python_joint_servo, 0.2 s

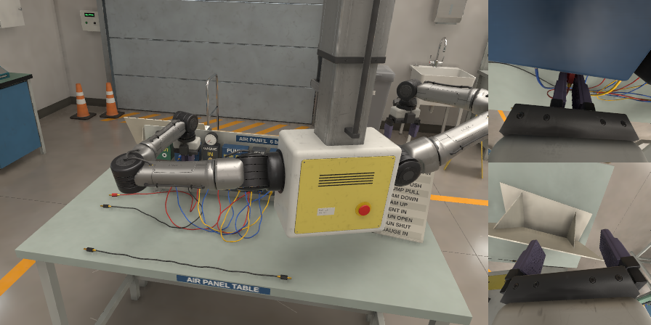R joints 8 114 8 127 119 -88 37, 326 -402 328, 0 0 -100, 0 -100 0, 94. L joints 61 77 -51 118 87 -97 19, 428 416 197, 10 -3 -99, -33 -95 0, 13. Torso joints 327. Base. Camera -921 419 828, 89 -15 -43, -15 -99 3
right.servo_j([0.141, 1.994, 0.144, 2.215, 2.079, -1.542, 0.639])
right.gripper.move(0.094)
left.servo_j([1.063, 1.351, -0.890, 2.056, 1.527, -1.685, 0.331])
left.gripper.move(0.013)
torso.move(0.327)
base.move(0.000, 0.000, 0.000)

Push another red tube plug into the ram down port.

left.servo_j([1.068, 1.338, -0.889, 2.047, 1.523, -1.694, 0.333])
left.gripper.move(0.000)
